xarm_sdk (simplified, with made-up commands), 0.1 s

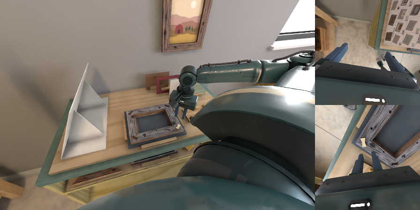R 289 -413 102, 2 0 -100, 94 34 2, 24. L 597 254 415, 29 -19 -94, -56 -83 0, 110. Base. Head -45 42. Camera 89 -59 522, 52 -53 -67, -71 -71 0
right.set_servo_cartesian([288.6, -413.0, 102.4, 178.9, 0.5, 110.2])
right.set_gripper_position(185)
left.set_servo_cartesian([596.5, 253.9, 415.3, -179.7, -20.0, -33.9])
left.set_gripper_position(850)
base.move(0.0, 0.0, 0.0)
head.move(-45.0, 42.1)

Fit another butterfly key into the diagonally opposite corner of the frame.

right.set_servo_cartesian([288.4, -413.4, 102.2, 178.9, 0.5, 110.2])
left.set_servo_cartesian([596.6, 253.1, 415.3, -179.6, -20.0, -33.9])
base.move(-12.2, -28.6, 2.9)
head.move(-44.9, 42.1)
